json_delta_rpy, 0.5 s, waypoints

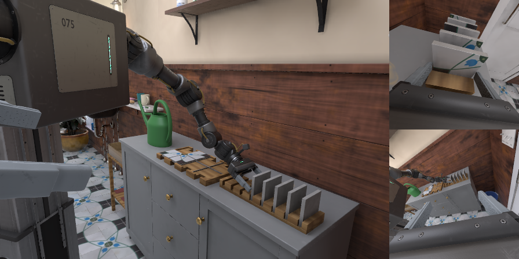R 344 -348 435, 35 87 -34, 86 -44 -26, 110. L 542 414 59, 72 -54 -43, -60 -80 0, 100. Base. Camera 536 -524 505, -26 94 -24, 96 27 2

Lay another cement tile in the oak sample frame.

{"right": {"position": {"x": -0.9, "y": 0.3, "z": -0.1}}, "left": {"position": {"x": -0.1, "y": 0.0, "z": 12.9}, "rotation": {"roll": 0.2, "pitch": 0.7, "yaw": -0.2}, "grip": 0.81}}
